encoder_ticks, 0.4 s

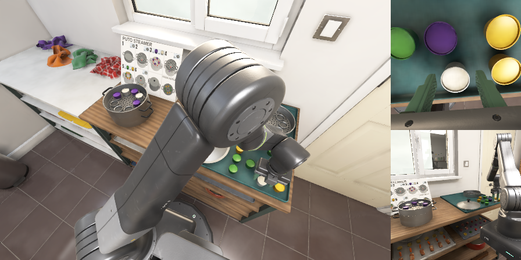R joints 130 48 83 0 49 -34, -331 -362 819, 0 0 -100, -100 9 0, 54. Torso joints 414. Base. Camera -146 -71 1446, 21 -55 -81, -93 -36 0
3527,2598,2990,2046,2604,1656,54,414,0,0,2048

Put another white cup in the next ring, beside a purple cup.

3527,2608,2994,2046,2590,1656,54,414,0,0,2048
